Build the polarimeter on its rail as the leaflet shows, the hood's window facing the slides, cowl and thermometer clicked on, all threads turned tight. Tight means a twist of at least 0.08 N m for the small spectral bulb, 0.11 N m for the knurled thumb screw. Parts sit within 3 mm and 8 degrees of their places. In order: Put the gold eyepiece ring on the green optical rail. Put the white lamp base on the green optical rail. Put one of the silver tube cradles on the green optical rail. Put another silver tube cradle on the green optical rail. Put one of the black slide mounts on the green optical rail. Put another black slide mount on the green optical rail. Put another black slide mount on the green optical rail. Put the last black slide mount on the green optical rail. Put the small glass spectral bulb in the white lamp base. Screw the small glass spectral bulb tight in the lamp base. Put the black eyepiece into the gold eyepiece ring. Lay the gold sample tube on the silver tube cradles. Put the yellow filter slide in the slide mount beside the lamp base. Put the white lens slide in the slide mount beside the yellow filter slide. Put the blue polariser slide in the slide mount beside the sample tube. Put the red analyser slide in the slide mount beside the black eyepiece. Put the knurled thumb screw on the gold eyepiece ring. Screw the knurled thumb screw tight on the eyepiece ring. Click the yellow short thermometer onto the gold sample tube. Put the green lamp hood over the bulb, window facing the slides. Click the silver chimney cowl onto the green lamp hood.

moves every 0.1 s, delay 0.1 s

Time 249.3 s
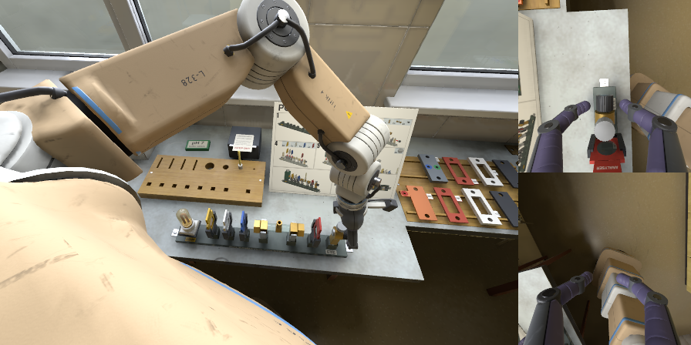C550 R603612222499600499461499408035t500474646i500525647e622522178 L555638309525597497490500401043t500531646i500471646e499533326 E541550

L498505500
hold
hold
hold
L500499500t500496501i500504501
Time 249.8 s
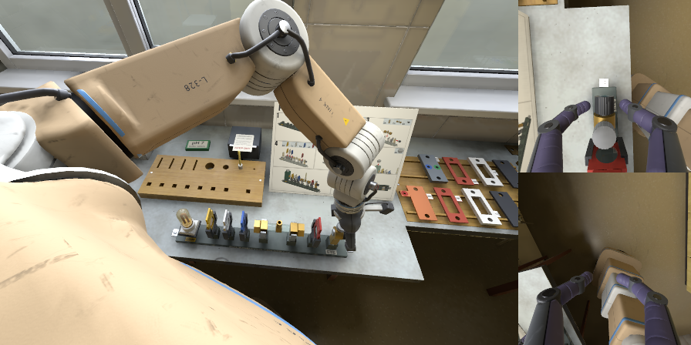C550 R603612223499600499461499408035t500474646i500525647e622522178 L555640310525597497490500400043t500530646i500471646e499534326 E541550

L501499500
Lt500496500i500504500
Lt500494500i500505500
L499499499i500506500
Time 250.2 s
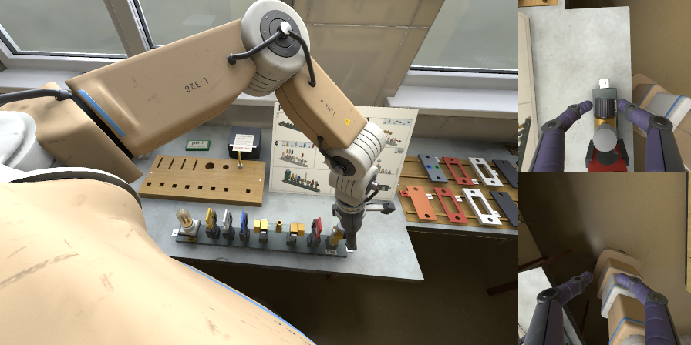C550 R603612223499600499461499408035t500474646i500525647e622522178 L556640310525597497490500400033t500525646i500475647e499534326 E541550

Lt500495500
Lt500495500i500505500
L498499500t500498499i500503499
L497499500t500496498i500508497
L496499500t500493497i500513495
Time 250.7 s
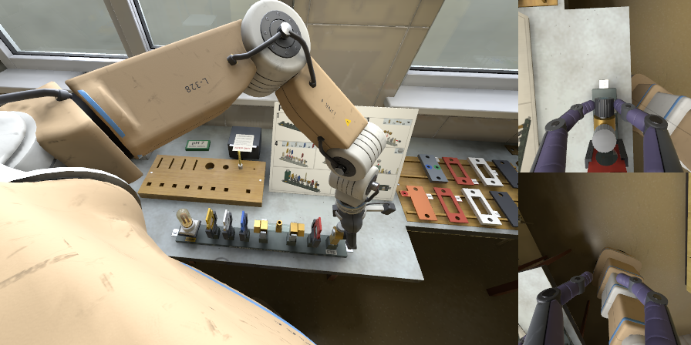C550 R603612223499600499461499408035t500474646i500525647e622522178 L556640309525597497490500400026t500521646i500479647e499534326 E541550

L496498500t500491497i500514495
Li500513496
L498499500
hold
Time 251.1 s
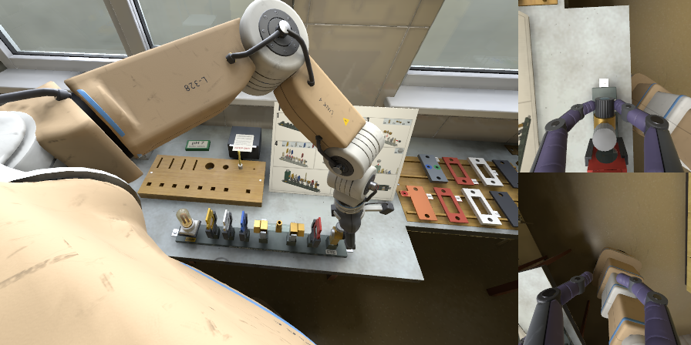C550 R603612223499600499461499408035t500474646i500525647e622522178 L555640309525597497490500400024t500521646i500480646e499534326 E541550

Lt500493498i500509497
L498498500t500498499i500503499
Lt500501500i500499500
L499498500t500503500i500497500
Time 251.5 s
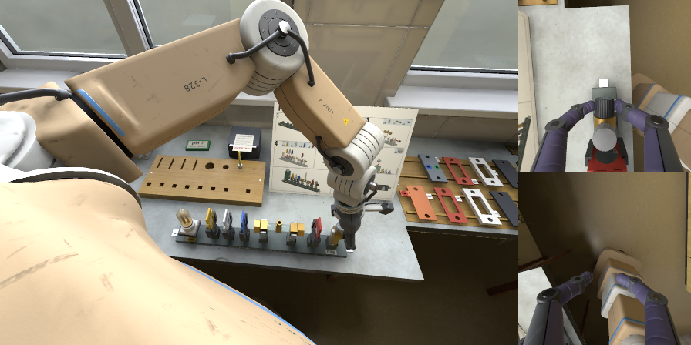C550 R603612223499600499461499408035t500474646i500525647e622522178 L555640310525597497490500400026t500521646i500479646e499534326 E541550

L499497500t500505500i500495500
L500493500t500506500i500494500
L502487500500499500500t500504500
L504476500499494501500i500498500
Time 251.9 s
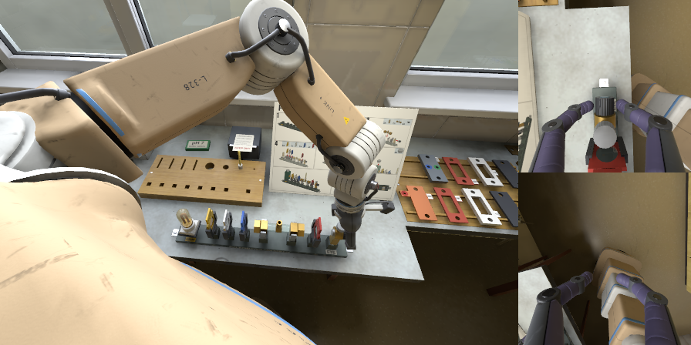C550 R603612223499600499461499408035t500474646i500525647e622522178 L556637310525597498491500400038t500528646i500473646e499532326 E541550

L504466502498487503500
L496457511496480504500
L486456520495476504500
L472466530495476504500
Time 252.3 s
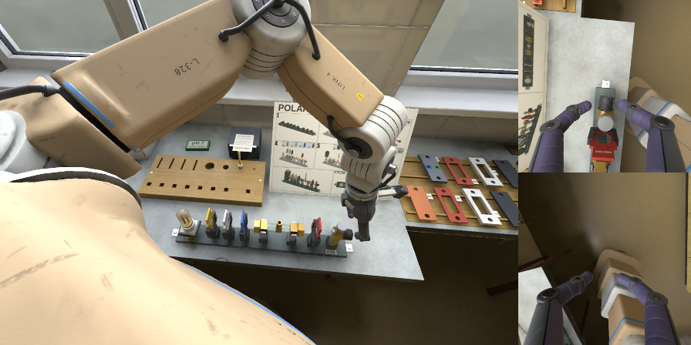C550 R603612223499600499461499408035t500474646i500525647e622522178 L555624313521598498512496401039t500528646i500473646e494522328 E541550

L462479535496480504500
L457487538497482504500
L455490538497483504500
L455492537497483503500
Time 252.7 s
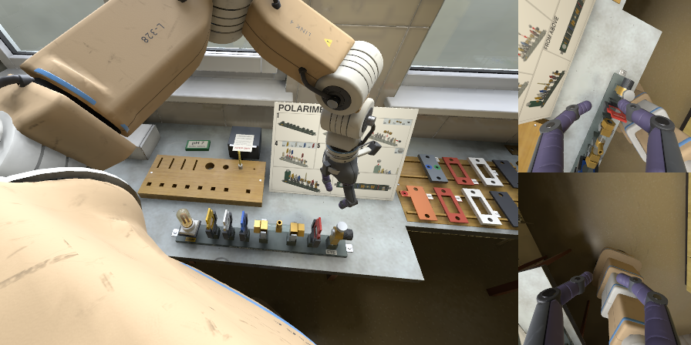C550 R603612222499600499461499408035t500474646i500525647e622522178 L540615328517599499541492409039t500528646i500473646e479518337 E541550

L455491538498483503500
L456491537498484503500e463502514
L457491537498484504500e465502511
L456492538498483504500e466503509
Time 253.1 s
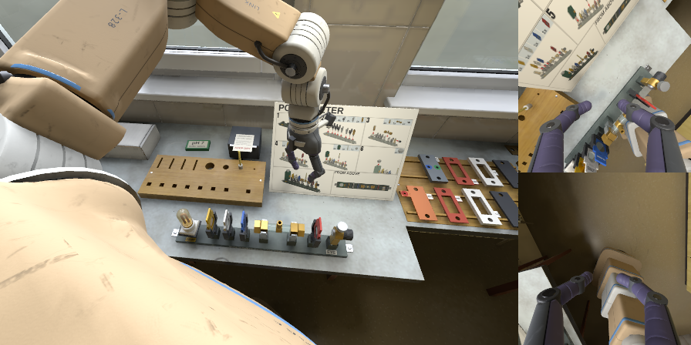C550 R603612222499600499461499408035t500474646i500525647e622522178 L522612344513599499562491422039t500528646i500473646e462517343 E541550

L456492538499483503500e467505507
L456494537499483503500e471506505
L455496538499482504500e475508504
L457504537499480504500e482509503
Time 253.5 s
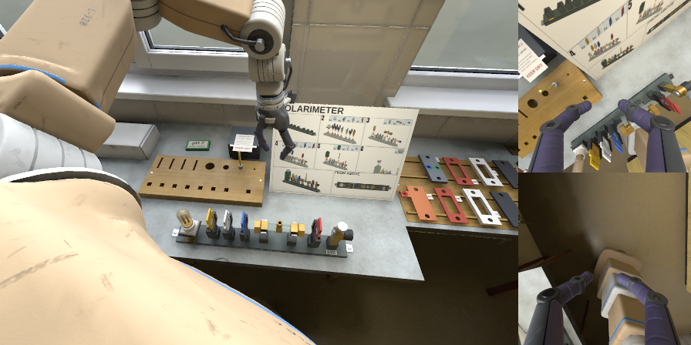C550 R603612222499600499461499408035t500474646i500525647e622522178 L504610360509600499580492440039t500528646i500473646e448520346 E541550

L459514536499479504500
L464525531500480504500e493523505
L468536527500480504500
L476545520501483503500
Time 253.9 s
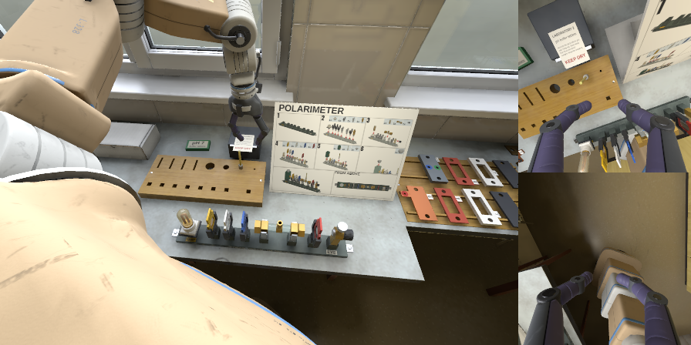C550 R603612222499600499461499408035t500474646i500525647e622522178 L488618375504600499594496466039t500528646i500473646e443528348 E541550

L483550514501487503500e509535505
L489551507501489502500
L494549503501491501500
L498538501502494501500
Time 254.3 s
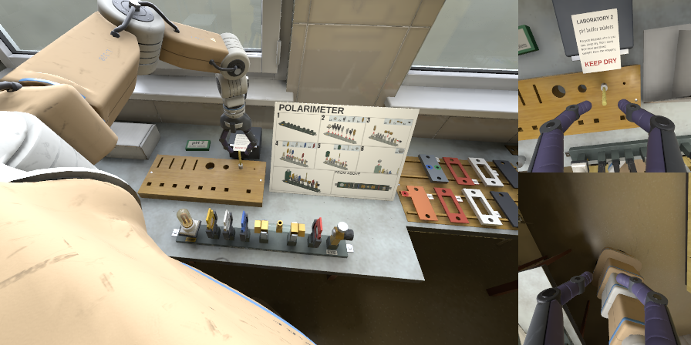C550 R603612222500600499461499408035t500474646i500525647e622522177 L481639380501600499599499485039t500528646i500473646e447542348 E541550

L499529499501496501500
L500519498
L500512498
L500505499
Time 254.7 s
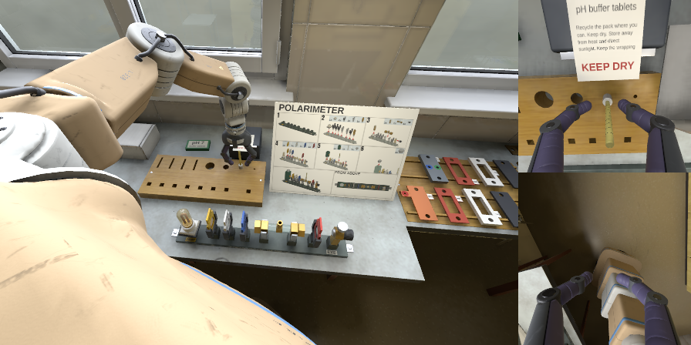C550 R603612222500600499461499408035t500474646i500525647e622522177 L481651380499600499600501490039t500528646i500473646e450548348 E541550

hold
hold
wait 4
L501498498
hold
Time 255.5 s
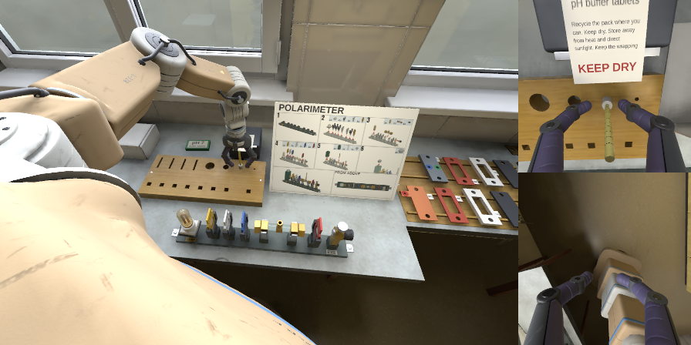C550 R603612222499600499461499408035t500474646i500525647e622522178 L481652381500600500600500490039t500528646i500473646e451549348 E541550

hold
hold
L501500499t500496500i500505500
L502501499
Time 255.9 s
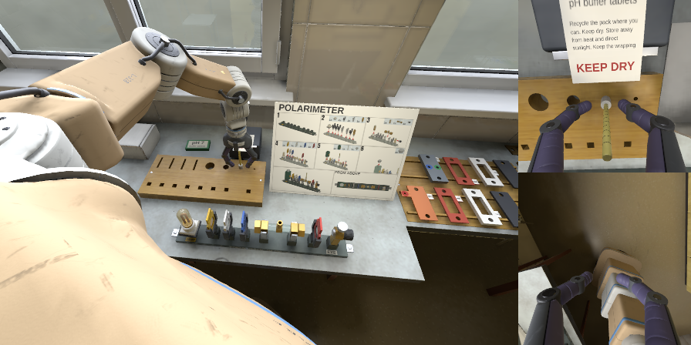C550 R603612222500600499461499408035t500474646i500525647e622522178 L481652381500600500600500490037t500527646i500474646e451549348 E541550

L502501498500500499500t500496500i500505500
Lt500496500i500505500
Lt500496500i500505500
Lt500496500i500505500
